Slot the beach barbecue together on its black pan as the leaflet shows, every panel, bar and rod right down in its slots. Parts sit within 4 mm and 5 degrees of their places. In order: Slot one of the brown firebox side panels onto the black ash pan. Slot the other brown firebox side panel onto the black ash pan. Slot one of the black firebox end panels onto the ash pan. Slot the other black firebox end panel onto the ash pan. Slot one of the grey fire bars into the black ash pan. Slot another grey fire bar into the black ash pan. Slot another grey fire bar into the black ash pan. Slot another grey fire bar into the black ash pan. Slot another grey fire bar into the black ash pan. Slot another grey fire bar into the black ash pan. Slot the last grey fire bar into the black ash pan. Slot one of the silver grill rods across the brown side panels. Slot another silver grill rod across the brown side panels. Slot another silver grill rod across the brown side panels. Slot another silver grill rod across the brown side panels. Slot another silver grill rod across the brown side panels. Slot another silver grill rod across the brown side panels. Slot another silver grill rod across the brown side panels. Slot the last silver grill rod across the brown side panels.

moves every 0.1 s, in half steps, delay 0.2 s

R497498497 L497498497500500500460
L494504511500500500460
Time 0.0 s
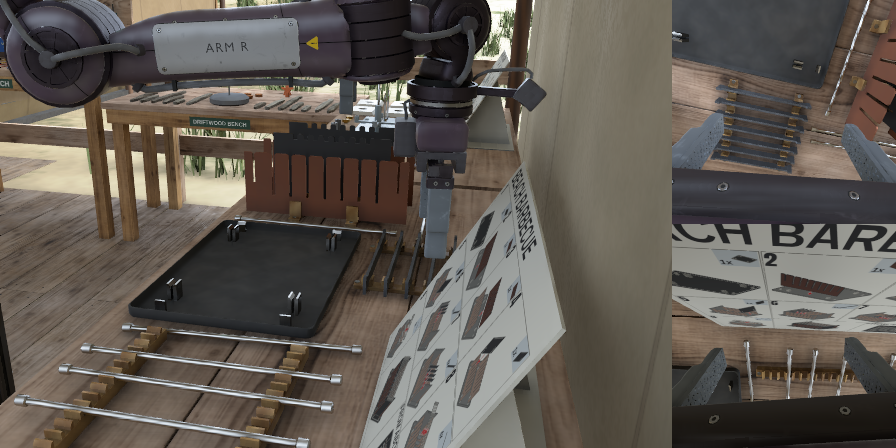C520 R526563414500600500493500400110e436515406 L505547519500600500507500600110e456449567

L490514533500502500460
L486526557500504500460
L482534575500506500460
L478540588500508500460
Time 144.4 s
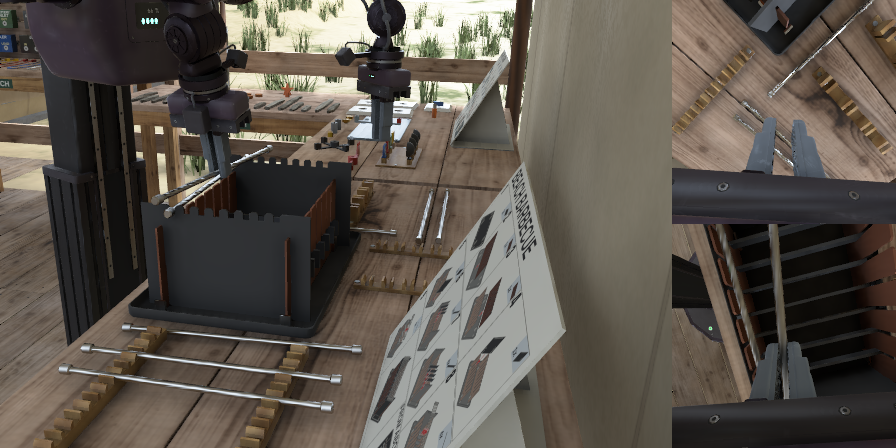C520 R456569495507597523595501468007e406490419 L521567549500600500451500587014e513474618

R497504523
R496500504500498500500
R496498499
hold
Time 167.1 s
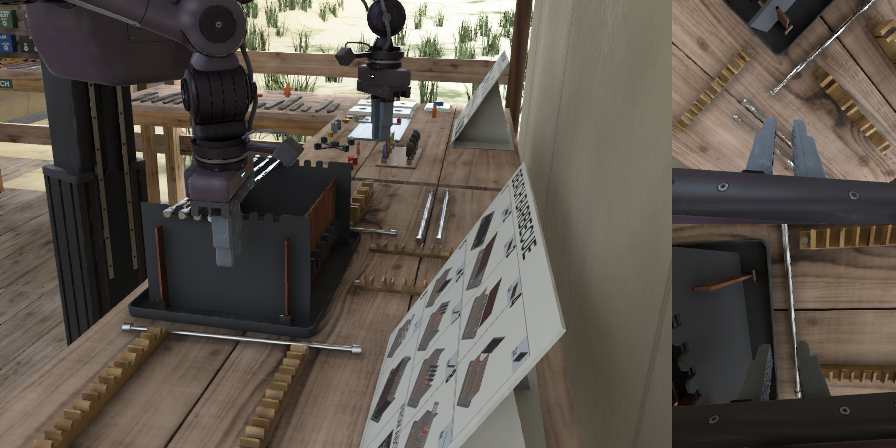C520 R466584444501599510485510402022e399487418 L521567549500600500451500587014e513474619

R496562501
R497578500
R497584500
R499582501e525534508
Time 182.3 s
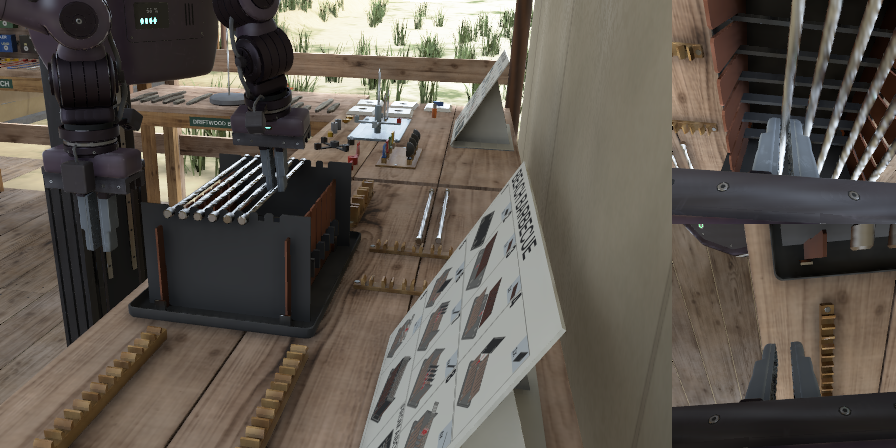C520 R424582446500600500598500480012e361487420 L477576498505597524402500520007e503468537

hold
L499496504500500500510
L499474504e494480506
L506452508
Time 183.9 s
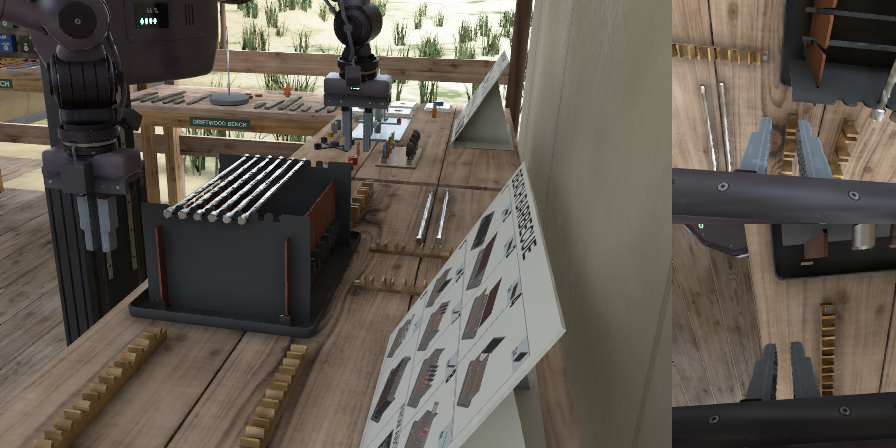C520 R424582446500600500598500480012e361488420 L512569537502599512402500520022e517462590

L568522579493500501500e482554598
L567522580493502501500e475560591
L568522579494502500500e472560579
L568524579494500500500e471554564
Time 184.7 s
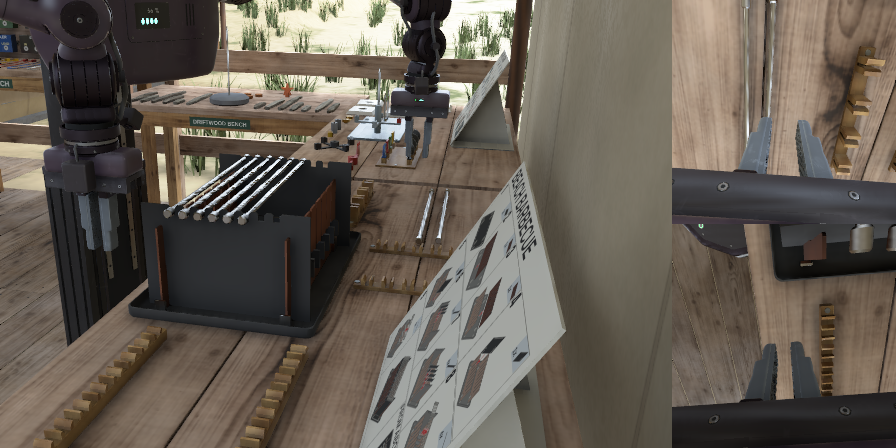C520 R424582447500600500598500480012e361488420 L543581572500600502402500521022e508486630

L514510517
hold
hold
hold
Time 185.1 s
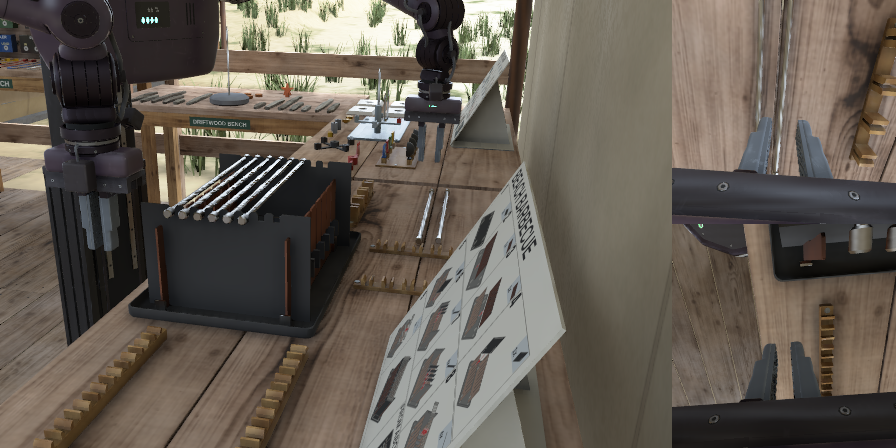C520 R424582447500600500598500480012e361487420 L549585579499600500402500520022e505490633

hold
hold
L499498499
L497496497
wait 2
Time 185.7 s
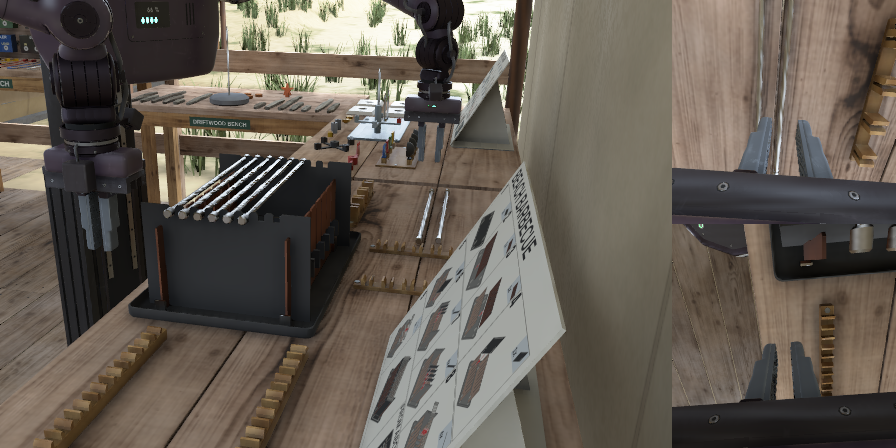C520 R424582447500600500598500480012e361487420 L549584579500600500402500521022e506490633

hold
L497518500
L499540501
L499562501e516518484
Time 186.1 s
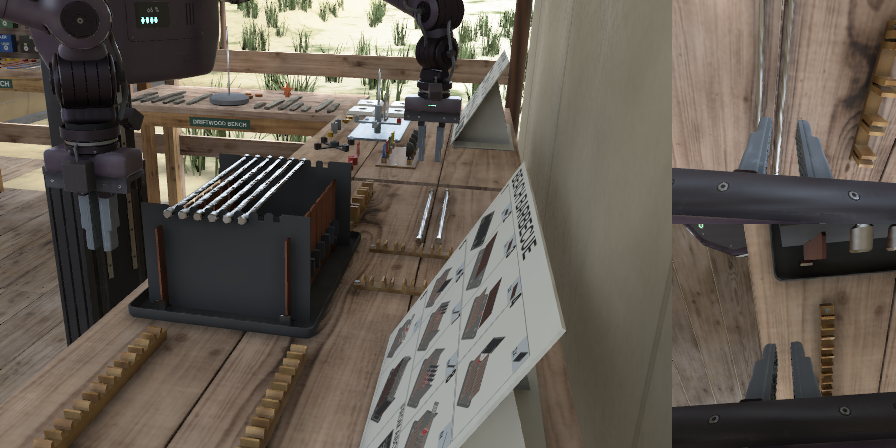C520 R424582447500600500598500480012e361487420 L549584578500600500402500520022e506490633

L499576501e518524479
Re504502499 L499584501e520522474
L500580500e521524470
L499568501e515526476
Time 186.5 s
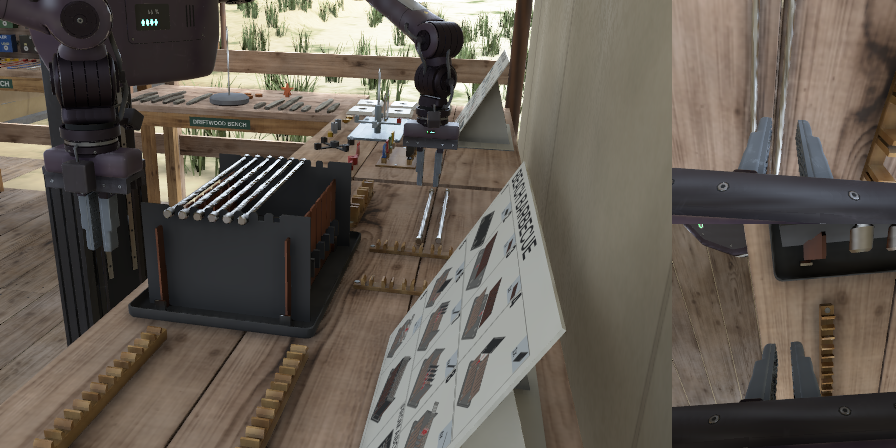C520 R424582447500600500598500480012e361488420 L549600579499600500402499520022e508493630

L499550501499500499478
L497526500
L497508500
hold
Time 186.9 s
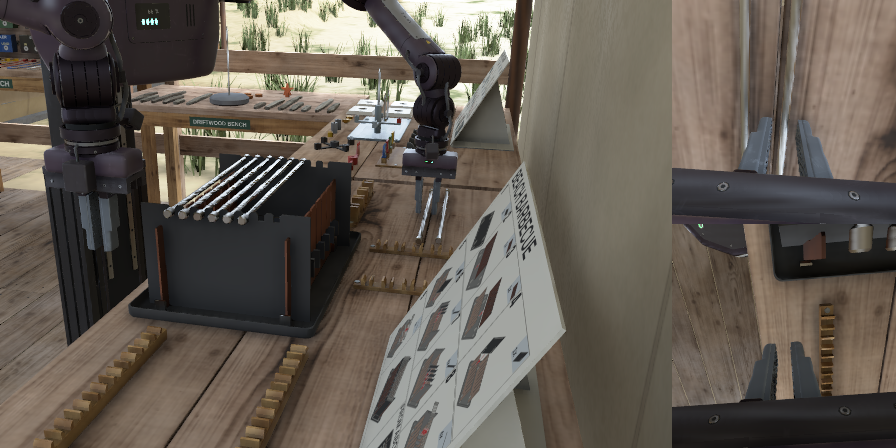C520 R424582447500600500598500480012e361488420 L549614579500600500402500520022e512498625

hold
hold
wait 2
L497476500
L497450497
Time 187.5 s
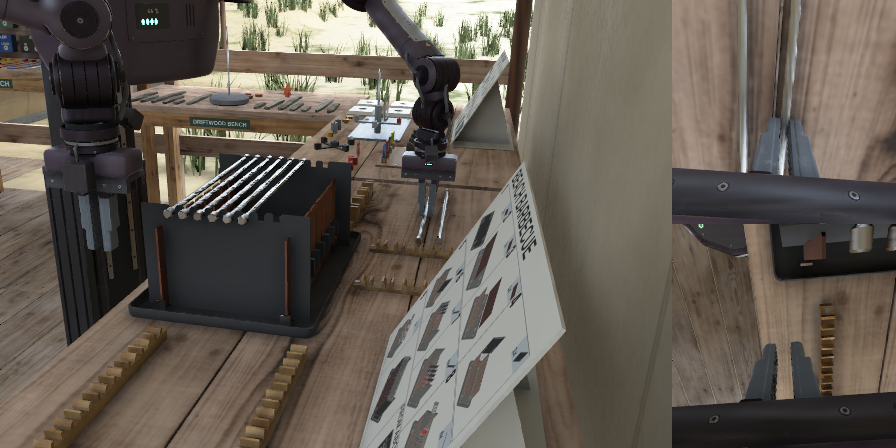C520 R424582447500600500598500480012e361488420 L549614579500600500402500520007e512498625

L493426493
L484410484
L470408468
L459416451
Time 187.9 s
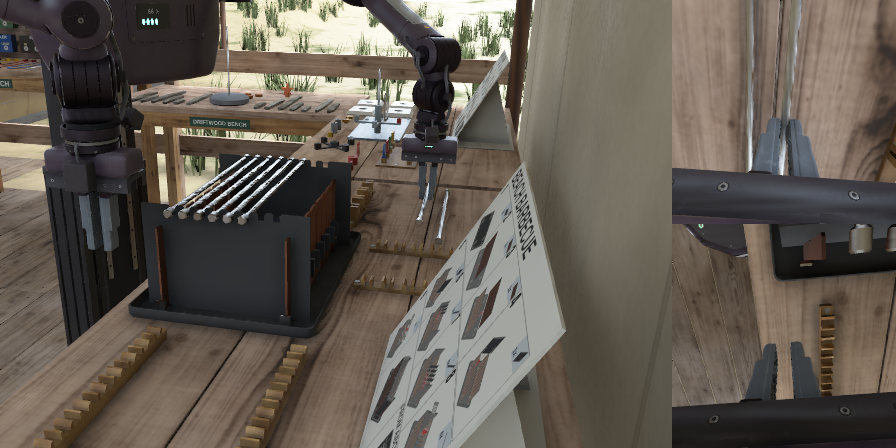C520 R424582447500600500598500480012e361488420 L548602578500600499402500520007e509496628

L449426438
L442438431
L438448427e525482463
L435456424e531476452
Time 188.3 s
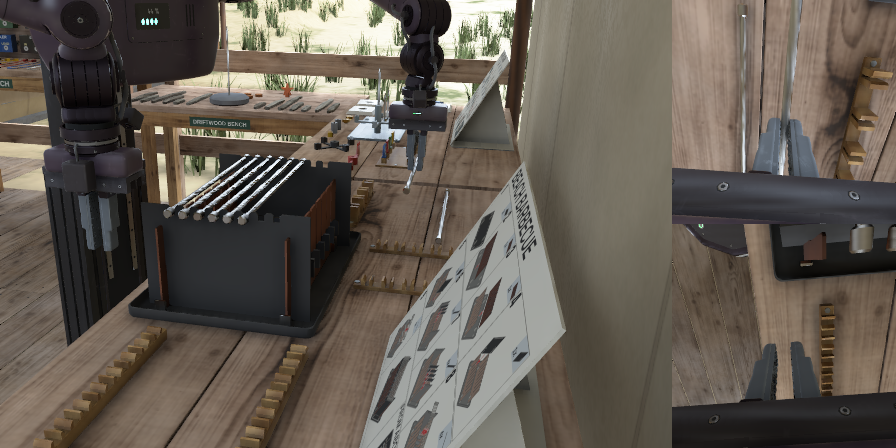C520 R424582447500600500598500480012e361488420 L539585566500600500402500520007e508493630

L433462420e535466436
L432468421e534454429
L432470421e531452418
L430472420e527454411
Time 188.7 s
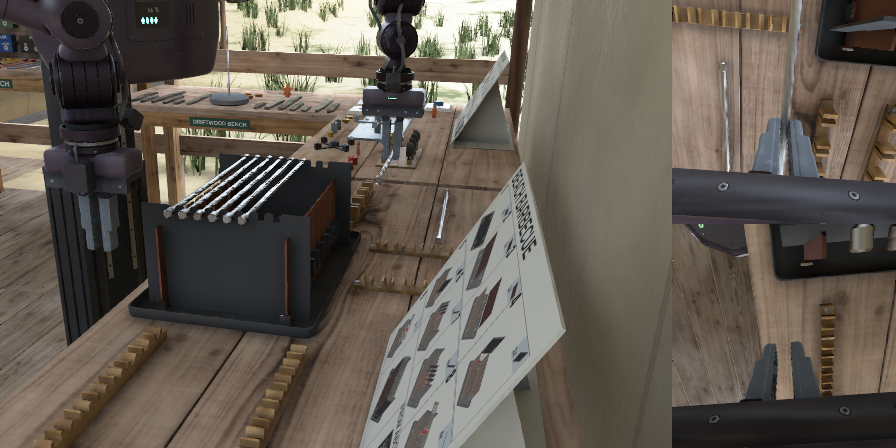C520 R424582447500600500598500480012e361488420 L525576548500600500402500520007e514488620

L430474420e521458405
L432476421e512456402
L433476420e507466400
L433478420e502478401
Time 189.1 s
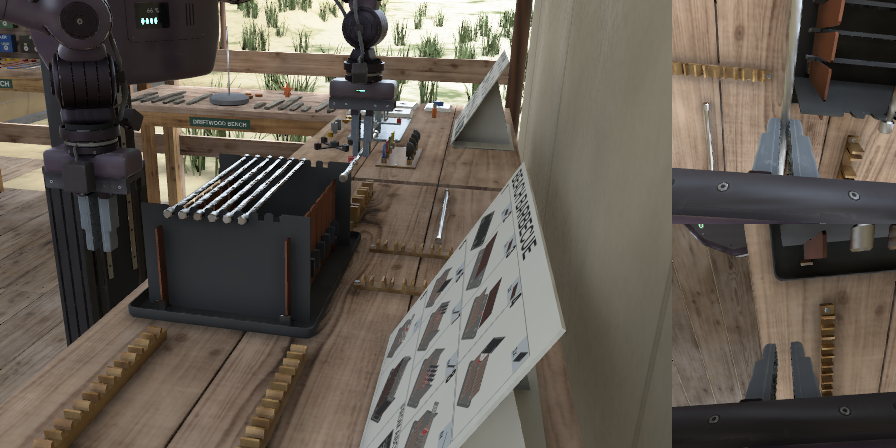C520 R424582446500600500598500480012e361488420 L510570530500600500402500520007e520477601

L430482420e495486397
L430486420e488490395
L433496422e483498398
L439504428
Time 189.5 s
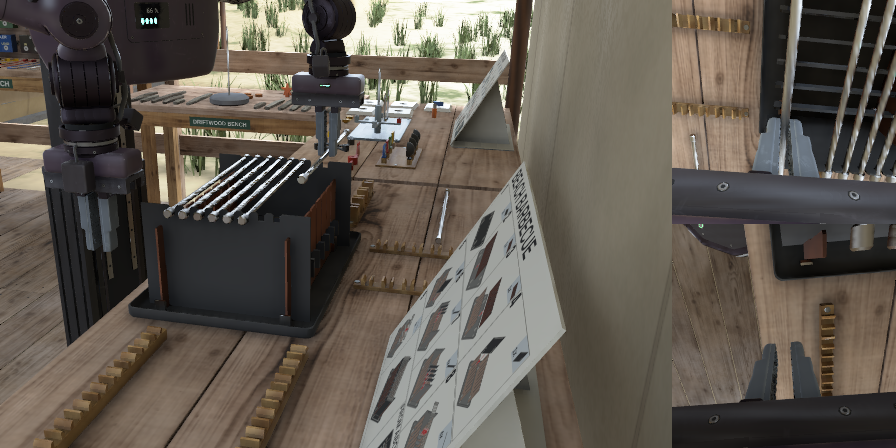C520 R424582446500600500598500480012e361488420 L495566512500600500402500520007e521471579

L456516451
L474526475
L491518492
hold
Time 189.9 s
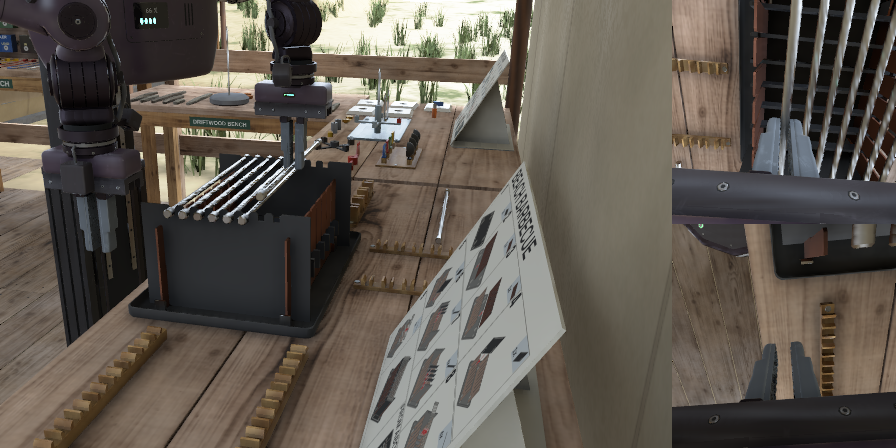C520 R424582446500600500598500480012e361488420 L483568498500600500402500520007e517472559

hold
hold
hold
hold
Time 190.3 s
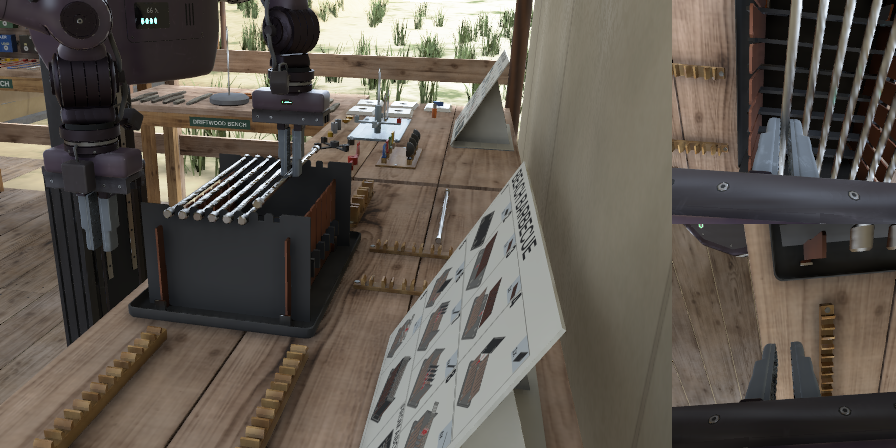C520 R424582446500600500598500480012e361488420 L483570497500600500402500520007e517473557

L500498506
L501498507
L501498504500498500500
L500498503
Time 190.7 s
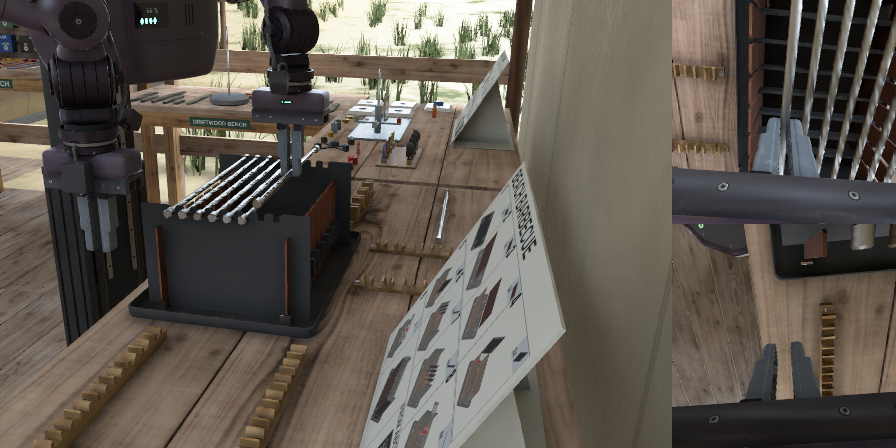C520 R424582446500600500598500480012e361488420 L483570497500600500402500520007e517473557

hold
hold
L499510504
L497520506
L497520506
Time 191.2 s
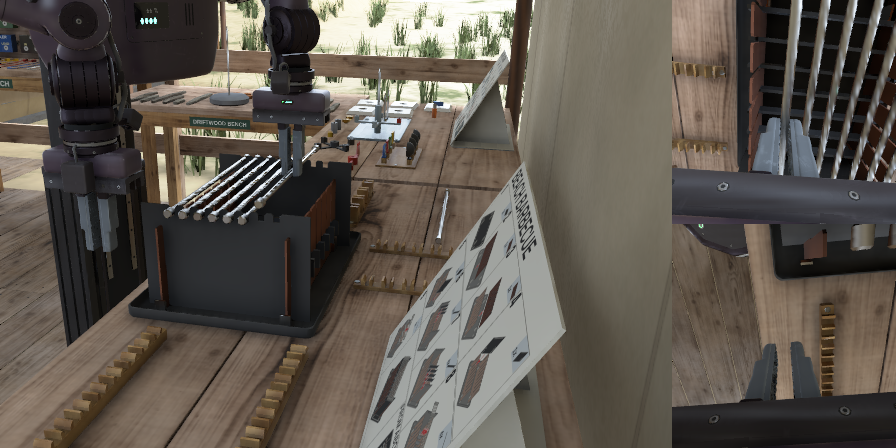C520 R424582446500600500598500480012e361488420 L483570497500600500402500520007e517473557

L499518504
L499516501
L499514501
L499508504
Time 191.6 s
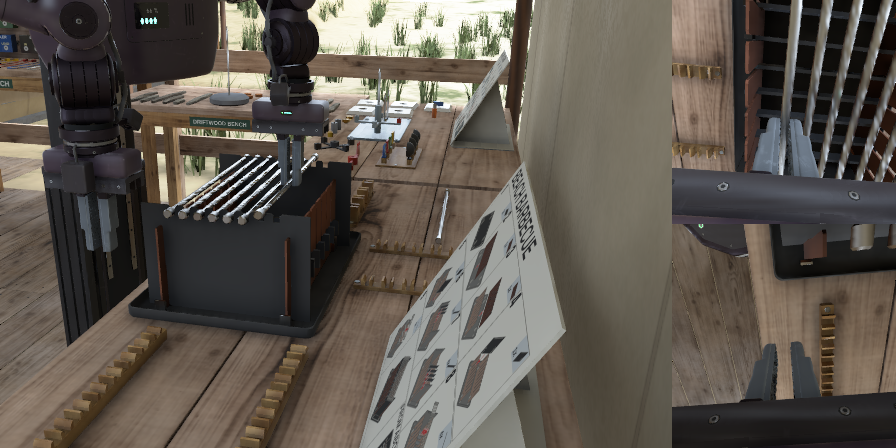C520 R424582446500600500598500480012e361488420 L482575498500600500402500520007e517476556

hold
hold
hold
L500500503500502500510
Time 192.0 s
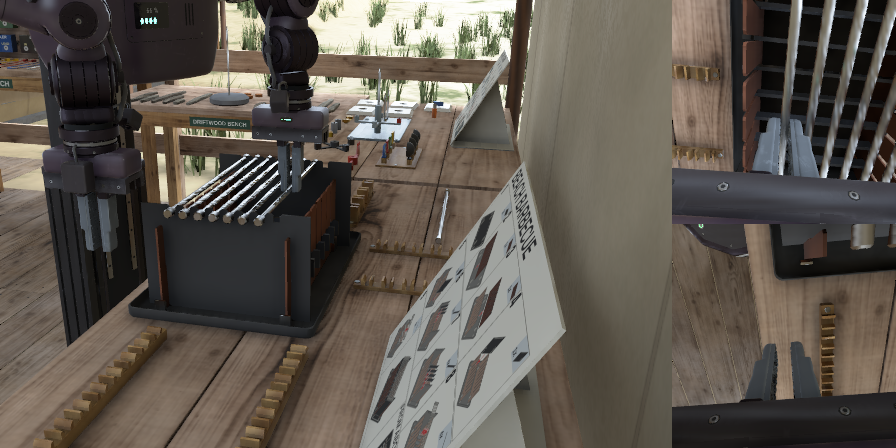C520 R424582446500600500598500480012e361488420 L482577498500600500402500520007e517477556

L500500503500502500505
hold
hold
hold
L499500501
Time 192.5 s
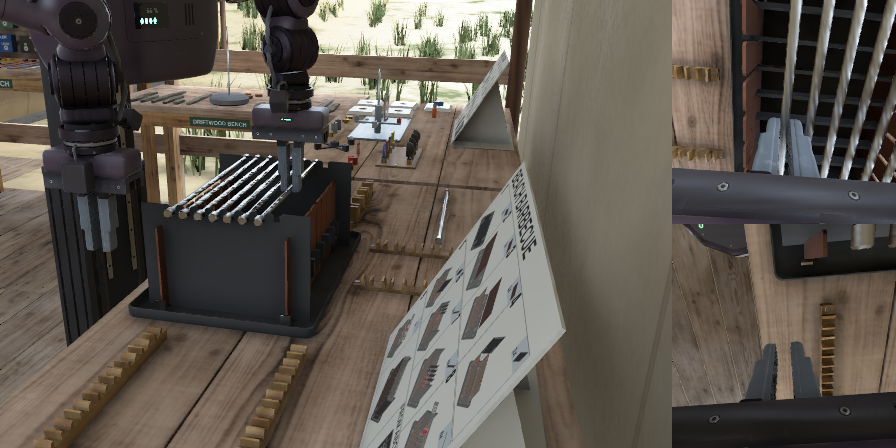C520 R424582446500600500598500480012e361488420 L482577498500600500402500520013e517477556

L500486503500500500510
L501462504
L514448520
L540450548
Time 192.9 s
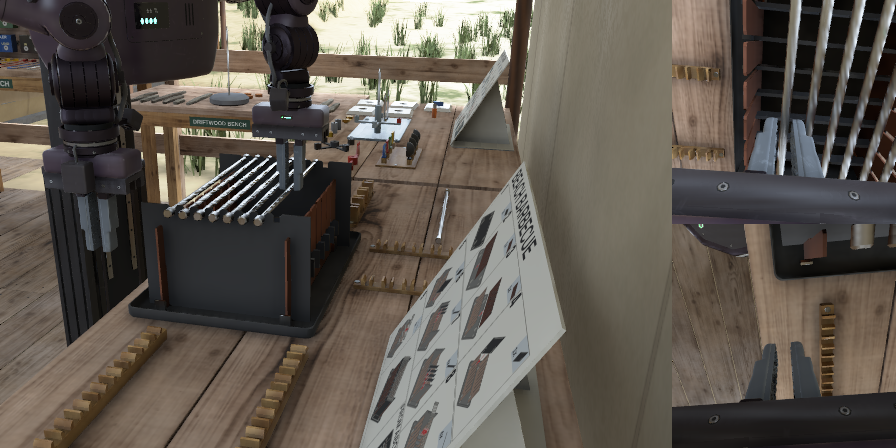C520 R424582446500600500598500480012e361488420 L483575498500600500402500521012e517477556

L561466569
L571486582e516490600
L574500585e510498600
L574508582e506508599
